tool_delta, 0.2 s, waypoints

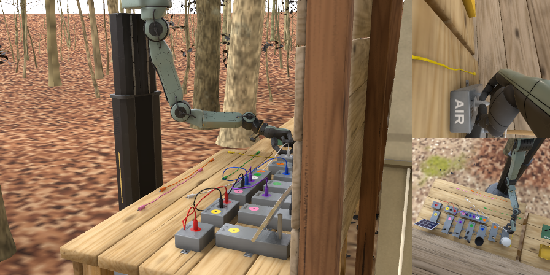R 391 567 2070, 30 67 -68, 95 -20 22, 0, tips 19 42 128, 24 67 132, 8 54 76, -13 51 68. Base. Camera 625, 0 23 97, 100 2 0

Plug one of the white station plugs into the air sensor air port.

R501499501500500500500t501499500i500499500m500500500r500500500 B500500500
